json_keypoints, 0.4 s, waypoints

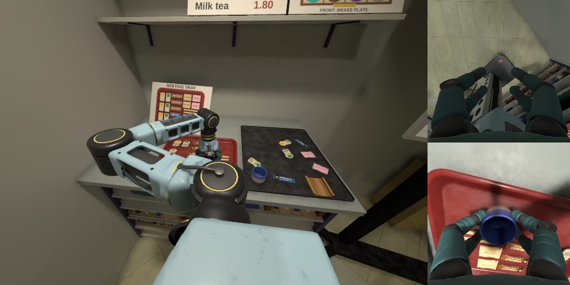R 143 -563 843, 0 0 -100, 97 23 0, 37, tips 19 -26 131, 19 27 131, -19 31 131, -19 -31 131. L 265 288 1070, 0 1 -100, 71 -70 0, 40, tips 19 28 131, 19 -28 131, -19 -28 131, -19 28 131. Base. Head -83 37. Camera 62 -87 1315, 10 -79 -60, -99 -12 0
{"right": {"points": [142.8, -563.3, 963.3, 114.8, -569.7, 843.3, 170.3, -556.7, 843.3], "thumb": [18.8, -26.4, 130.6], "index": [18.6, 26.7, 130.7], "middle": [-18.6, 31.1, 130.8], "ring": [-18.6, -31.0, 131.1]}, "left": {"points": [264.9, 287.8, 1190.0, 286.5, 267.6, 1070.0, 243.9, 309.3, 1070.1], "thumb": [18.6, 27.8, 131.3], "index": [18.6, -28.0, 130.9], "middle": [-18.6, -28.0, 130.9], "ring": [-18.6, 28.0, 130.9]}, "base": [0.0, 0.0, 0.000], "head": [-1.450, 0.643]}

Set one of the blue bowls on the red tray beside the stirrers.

{"right": {"points": [143.2, -563.6, 963.5, 107.4, -571.4, 843.6, 177.6, -555.0, 843.3], "thumb": [18.8, -35.7, 130.8], "index": [18.6, 36.1, 130.9], "middle": [-18.6, 38.8, 131.0], "ring": [-18.6, -38.5, 131.3]}, "left": {"points": [265.3, 287.9, 1189.9, 286.9, 267.5, 1069.9, 244.2, 309.4, 1070.0], "thumb": [18.6, 27.7, 131.2], "index": [18.6, -28.3, 131.5], "middle": [-18.6, -28.2, 131.5], "ring": [-18.6, 28.2, 131.5]}, "base": [0.6, 0.2, 0.000], "head": [-1.445, 0.644]}
